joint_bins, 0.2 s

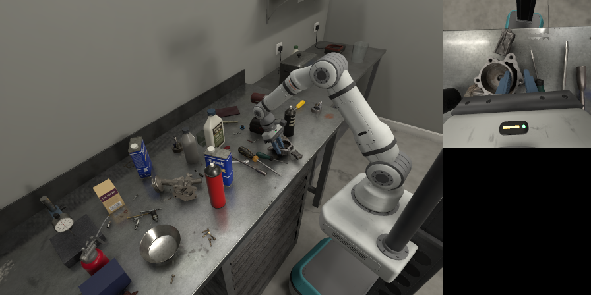R joints -8 37 101 -3 70 -5, 499 52 42, -46 -12 -88, -25 97 0, 28. Torso joints 526. Base. Camera -107 782 853, 65 -41 -64, -60 -79 -10

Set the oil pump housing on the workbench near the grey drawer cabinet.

128 129 128 128 127 128 0 128 128 128 128
